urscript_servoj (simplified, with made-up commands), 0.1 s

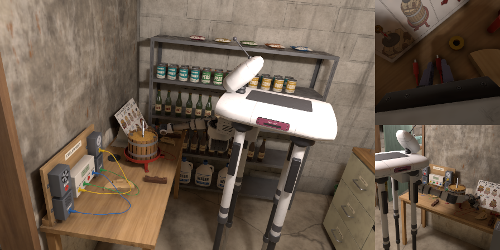R joints 72 84 -108 85 59 -39 -138, 858 -302 16, 61 -13 -78, -20 -98 0, 20. Torso joints 631. Base. Camera -38 1241 993, 32 -85 -41, -92 -39 9
servoj([1.2525, 1.4734, -1.8838, 1.4886, 1.0359, -0.6870, -2.4066])
rq_move(208)
set_torso([0.631])
set_base([0.000, 0.000, 0.0000])

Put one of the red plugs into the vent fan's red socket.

servoj([1.2503, 1.4717, -1.8872, 1.4804, 1.0331, -0.6897, -2.4069])
rq_move(255)
set_base([0.000, 0.000, -0.0005])
